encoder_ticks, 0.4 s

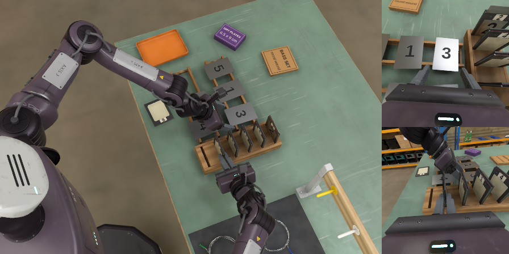R joints 53 21 -74 66 -36 22 -144, 552 105 67, 6 91 -42, 100 -7 0, 5. L joints 80 50 -113 89 -22 -26 -67, 634 243 34, 64 -7 -77, -11 -99 0, 78. Torso joints 801. Camera 265 -274 1270, 18 39 -90, 91 -42 0
2648,2286,1210,2797,1633,2300,407,5,2957,2613,762,3063,1793,1757,1283,78,801

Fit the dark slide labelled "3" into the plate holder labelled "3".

2648,2286,1209,2797,1632,2299,408,0,2944,2605,759,3051,1808,1757,1277,78,801
